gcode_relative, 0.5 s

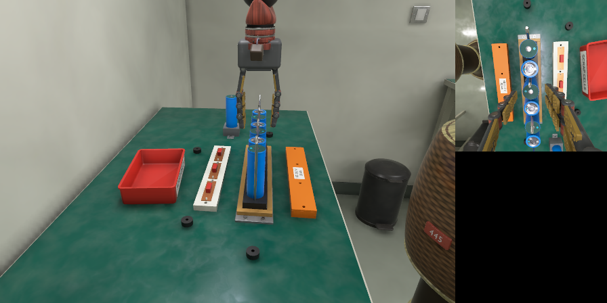R 504 -280 183, -1 0 -100, 94 -34 -1, 60. Base. Camera 725 379 444, -19 -87 -45, -98 22 -1

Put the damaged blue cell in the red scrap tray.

G91 G1 X-1.4 Y0.7 Z-42.6 A0.1 B-0.2 C0.0 S28.1
